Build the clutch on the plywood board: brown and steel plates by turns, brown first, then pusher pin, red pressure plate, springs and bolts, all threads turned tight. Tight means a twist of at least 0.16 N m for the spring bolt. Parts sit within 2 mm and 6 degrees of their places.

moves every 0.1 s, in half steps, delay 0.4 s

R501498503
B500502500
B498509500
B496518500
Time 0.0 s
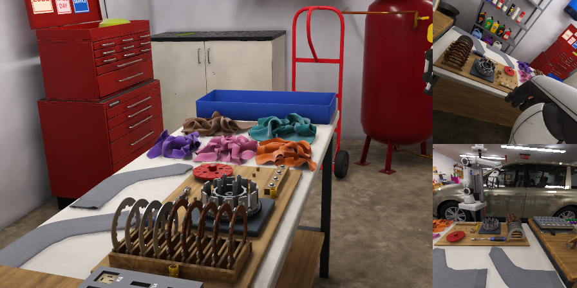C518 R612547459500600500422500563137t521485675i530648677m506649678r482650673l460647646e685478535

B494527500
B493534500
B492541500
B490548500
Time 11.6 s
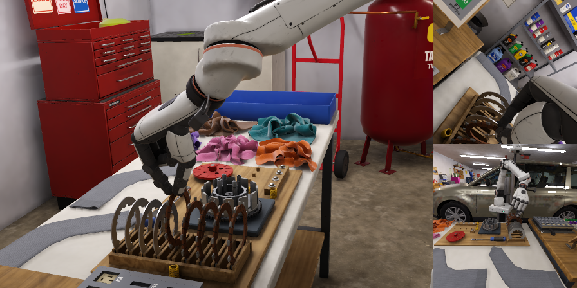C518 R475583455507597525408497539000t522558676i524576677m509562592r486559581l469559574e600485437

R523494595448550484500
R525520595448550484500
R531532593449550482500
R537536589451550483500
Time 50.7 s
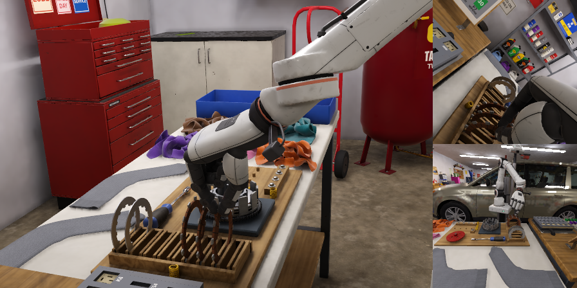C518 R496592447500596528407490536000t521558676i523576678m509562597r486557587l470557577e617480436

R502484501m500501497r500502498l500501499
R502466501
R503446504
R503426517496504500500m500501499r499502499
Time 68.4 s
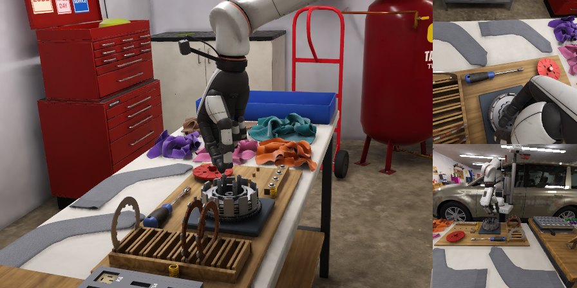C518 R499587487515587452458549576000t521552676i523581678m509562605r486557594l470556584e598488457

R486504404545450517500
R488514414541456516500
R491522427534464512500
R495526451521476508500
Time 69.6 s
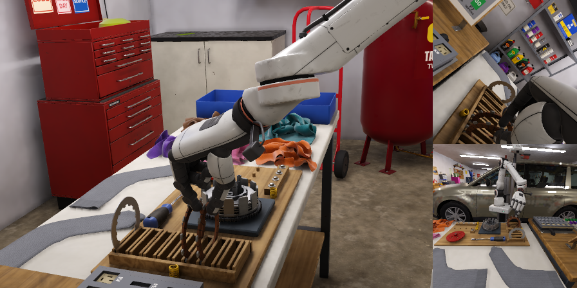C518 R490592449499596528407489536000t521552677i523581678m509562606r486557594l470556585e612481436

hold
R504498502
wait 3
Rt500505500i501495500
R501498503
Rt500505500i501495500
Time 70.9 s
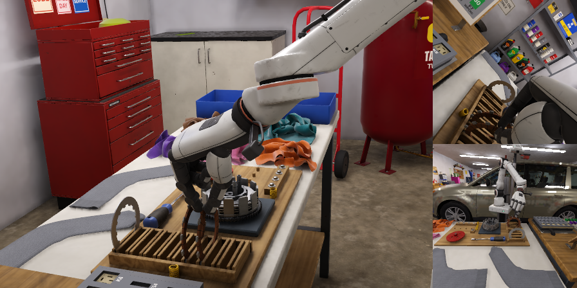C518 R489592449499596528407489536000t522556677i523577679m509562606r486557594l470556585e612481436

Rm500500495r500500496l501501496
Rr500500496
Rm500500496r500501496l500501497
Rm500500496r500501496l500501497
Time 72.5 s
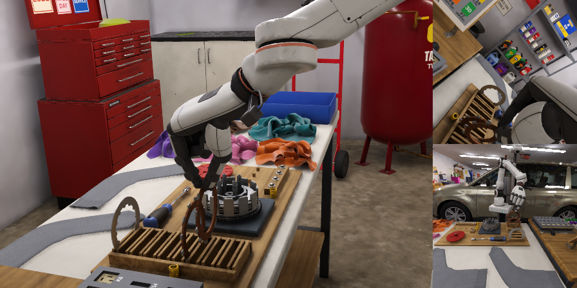C518 R490579452500596526408490537000t522557676i523576678m509564589r485560580l469560572e617480437

R507516599450552484500
R512530599450552484500
R518536596452552484500
R522540593452552484500
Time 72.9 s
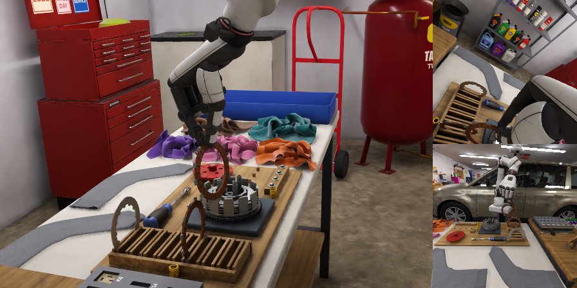C518 R491566471513599491426516565000t522557676i523576678m509564589r485561580l469560572e612481443

R528544589450552484500
R532548585450550484500
R535548579452550485500
R539550575452552485500
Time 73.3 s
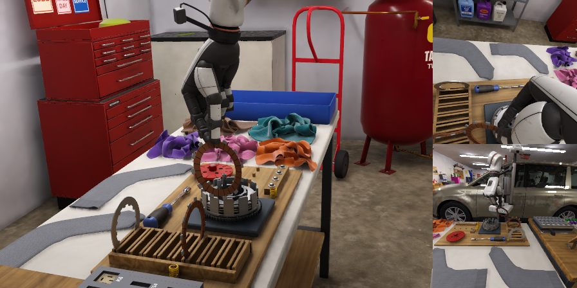C518 R495574490512585449459551576000t522557676i523576678m509564589r485561580l469560572e599488456

R541552567452550485500
R540550559452546485500
R535542548460540487500
R525528530473528491500
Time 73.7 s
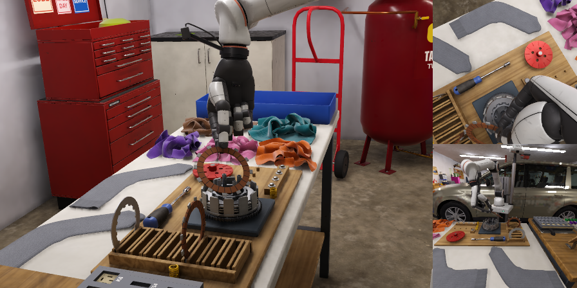C518 R500582504496563422490577563000t522557676i523576678m509564589r485561580l469560572e593495469

R516514512485514495500
hold
hold
hold
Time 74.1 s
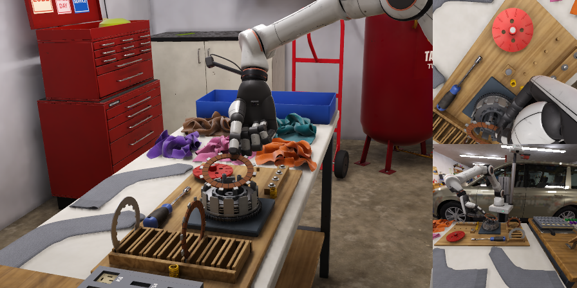C518 R507591515473536411514593533000t522557676i523576678m509564589r485561580l469560572e591505486

hold
hold
hold
R502500496
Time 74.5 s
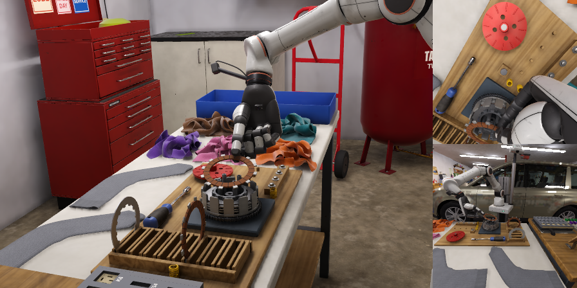C518 R508592516470532410517594528000t522557676i523576678m509564589r485561580l469560572e592507488

hold
R501498498
hold
hold
R503508499496502500500
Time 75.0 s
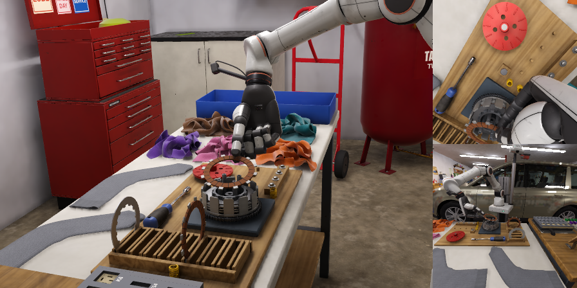C518 R508592516470533410517594529000t522557676i523576678m509564589r485561580l469560572e592507488

R503518499493502501500
R503530499490500502500
R503534499488500501500
R503530499
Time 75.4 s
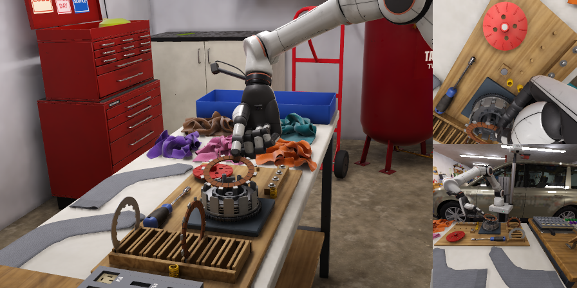C518 R508592516470532410517594528000t522557676i523576678m509564589r485561580l469560572e592507488

R503520499
R503512499500500500500
R503508499
hold
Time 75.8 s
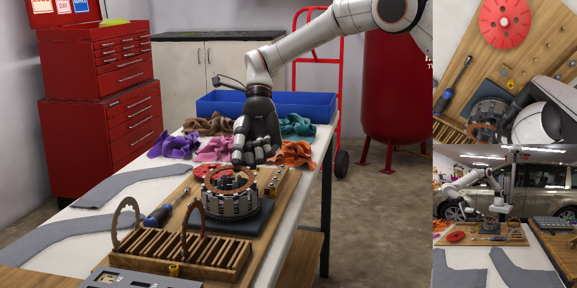C518 R508600516469525408516596521000t522557676i523576678m509564589r485561580l469560572e590512492

hold
R500498500
hold
Rt501513496i502487496
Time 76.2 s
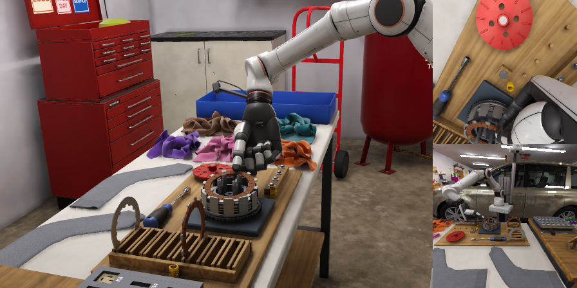C518 R508602515469525408517596521000t522557676i523576678m509564589r485561580l469560572e589513493

R501496498t501504499i501496499
R501494498t500499500i500501500
R502490505505500498500t500499500
R505488513513500495500t500499499i500502499
R505488512531500491500t500498499i499502499
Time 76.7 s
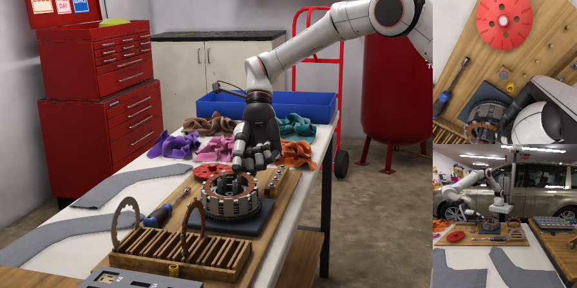C518 R508602516469525408517596521000t522557676i523576678m509564589r485561580l469560572e589513493

R505492507545500484500t500497500i499504500
R502498496549500482500
R498510490545500484500t500498501m500500503r500499502l500499502
R498516490529500492500t500498500i500502500m500496506r500498506l501497507
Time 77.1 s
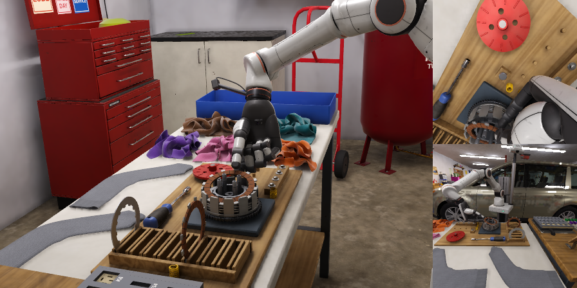C518 R508601517470530409518595525000t521555676i523577678m509564589r485561580l469560572e589512492

R500514496513500495500t500498500m500499507r500499505l501498505
R503508499i500501500m500497507r500498509l501498507
Rm499500509l501499506
Rr500499506l501499505
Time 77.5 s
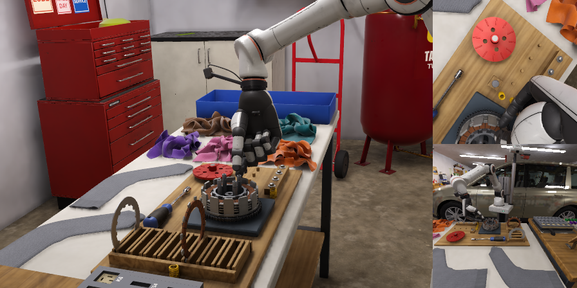C518 R509602518475561425528579554000t521552676i523581678m509564590r486560580l468559573e591501480

Rm500502505r500500503
Rt500501501m500501503r500500502l501500502
R502488501t501502500l501500501
R502474501t501508498i501494498m500500498r500500498l500500498
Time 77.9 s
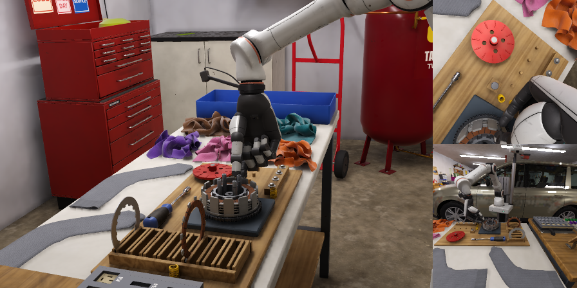C518 R508605518476566428530575559000t521550676i523583678m509561602r486557591l469556583e591500478

R501452503502498501500t500501500i499501501m499500500r500500501l500499500
R496436500505492503500t500506498i500497499m500500499r500500499l500500499
R477434484512482503500t501510497i501491497m500500496r500501496l501501497
R459444465521470503500t500497501i500500501m500500501r500500501l501500501
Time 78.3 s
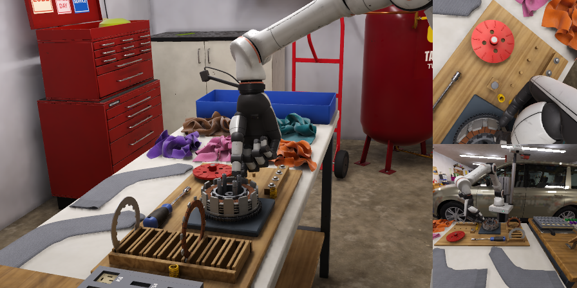C518 R508603518476566428530575559000t522552677i523582678m509562605r486557594l470556585e591500478

R439460443529456505500
R425474430534446508500r500500503l500500502
R420482423538444509500
R420482421539444510500
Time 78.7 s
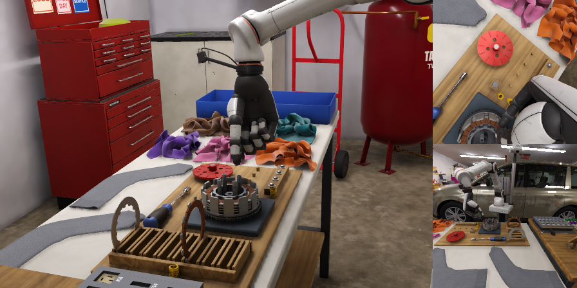C518 R506592517480569430525573564000t522559675i523577676m509562603r486557592l470556583e593498475

R422484418539442512500
R424486419539442512500
R428488420539444512500
R425486417539444512500
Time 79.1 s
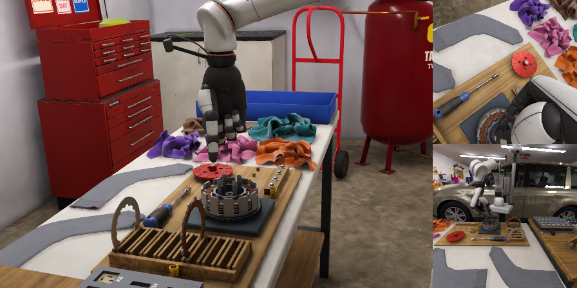C518 R492587505501584445494555584000t522552677i523581679m509562605r486557594l470556584e588496464

R427486418539444512500
R429488421537444511500
R432494420536442513500
R436500422536444513500
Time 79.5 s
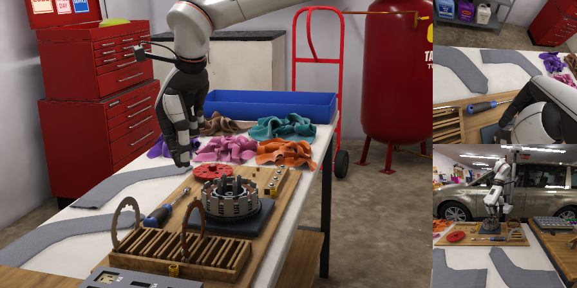C518 R473584487513597480448524582000t522552677i523581679m509562605r486557594l470556584e585495450

R448516437529456510500
R462532455521468508500
R481546475510480507500
R495550491505492504500
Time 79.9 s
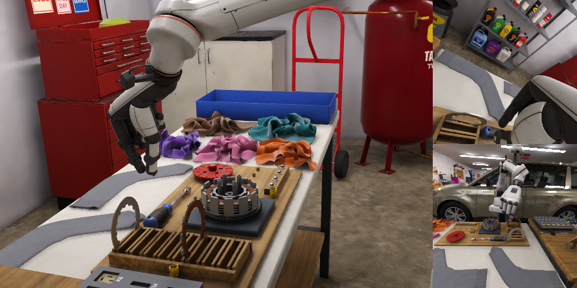C518 R456582472508599513417499555000t522552677i523581679m509562605r486557594l470556584e582495442

R501546498
R502534501
R504518502
R504508502
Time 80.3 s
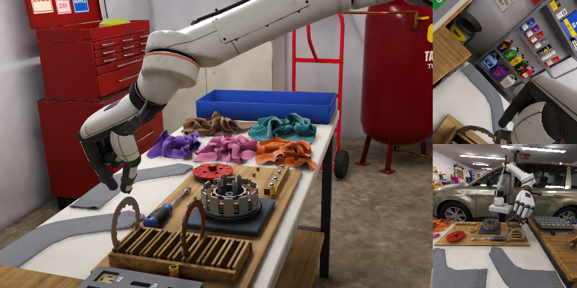C518 R449588464501596528407490537000t522552677i523581679m509562605r486557594l470556584e580497439

hold
hold
hold
hold
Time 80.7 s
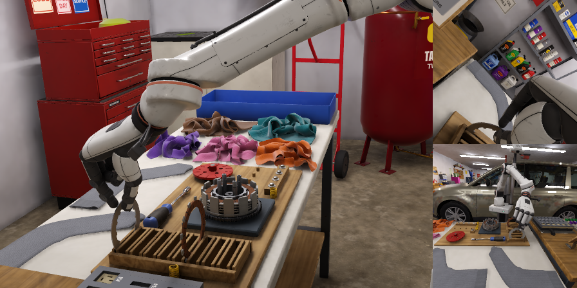C518 R448596464500596529407489536000t522552677i523581679m509562605r486557594l470556584e578499439

hold
hold
R504498502
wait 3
Rt500506500i501494500
R503496499
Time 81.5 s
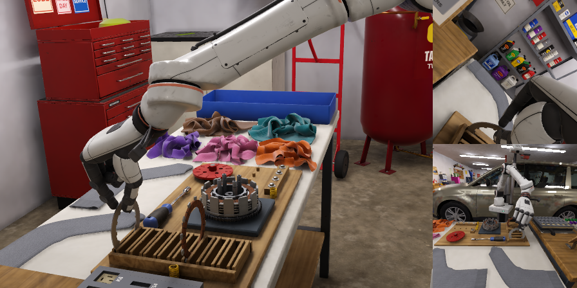C518 R448596464500596528407489536000t522552677i523581679m509562605r486557594l470556584e578499439

Rt500506500i501493500
Rt500504498i500494498
Rt501511496i502488496m500500496r500500497l500500497
Rt502518493i503482493r500500496l501500496
Rt502519493i503482493m500500495r500500496l501501496
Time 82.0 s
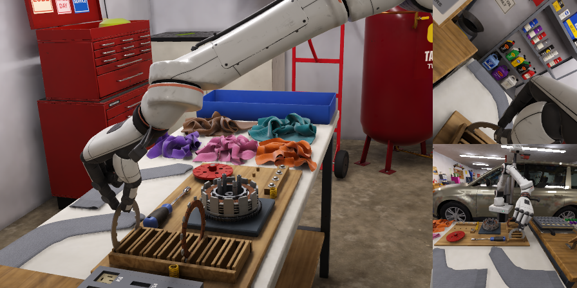C518 R448596464500596528407489536000t522556677i523577679m509562605r486557594l470556584e578499439

Rm500500495r500500496l501501496
Ri503482493r500500496
R504496500m501500496r500501496l500501497
Rm501500496r500501496l500501497
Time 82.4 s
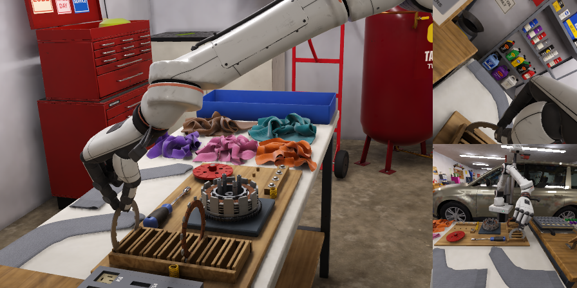C518 R448596464500596528407489536000t522557676i523575678m509562602r486557590l470556581e578499439

R502496501497498501500
R502492501m500500496r500501496l500501497
R504482502m500500496l500501497
R504466502
